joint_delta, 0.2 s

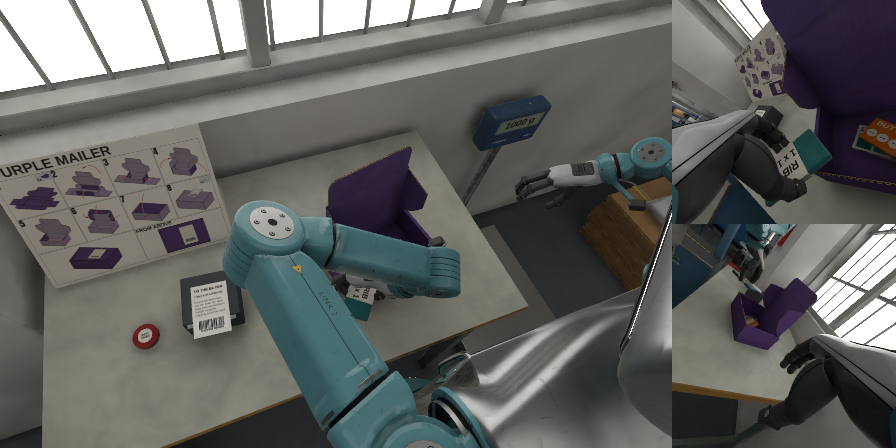R joints 37 84 -52 105 131 -40 -72, 412 -331 160, 13 22 -97, 46 85 26, 66, tips 15 6 125, 21 87 126, 4 87 125. L joints 95 18 -116 129 64 -109 167, 347 142 142, 2 3 -100, -60 -80 -3, 49, tips 14 -12 124, 21 -76 125, 5 -76 125. Torso joints 351. Base. Camera 99 325 881, 47 -22 -85, -35 -94 5

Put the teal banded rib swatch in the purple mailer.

R500499500500500500500500t500500500i500500500m500501500 L508469495502462520438485t503477496i500514497m499509498 B500500500
